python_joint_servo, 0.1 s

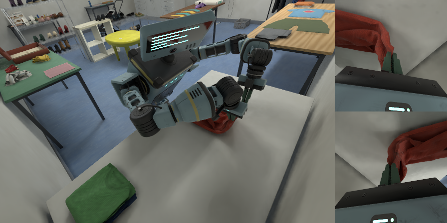R joints 139 28 -85 83 -69 83 -33, 583 -72 151, 3 37 -93, -100 0 -3, 4. L joints 143 28 -91 84 -66 79 -34, 582 68 149, 4 -38 -93, 100 0 4, 4. Torso joints 264. Base. Camera 745 -587 669, -55 49 -67, 73 67 -12
right.servo_j([2.425, 0.487, -1.485, 1.441, -1.204, 1.451, -0.583])
right.gripper.move(0.004)
left.servo_j([2.493, 0.492, -1.593, 1.463, -1.143, 1.371, -0.596])
left.gripper.move(0.004)
torso.move(0.264)
base.move(0.000, 0.000, 0.000)

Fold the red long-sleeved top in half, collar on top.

right.servo_j([2.440, 0.506, -1.478, 1.486, -1.207, 1.449, -0.554])
right.gripper.move(0.000)
left.servo_j([2.506, 0.508, -1.585, 1.498, -1.141, 1.375, -0.572])
left.gripper.move(0.000)
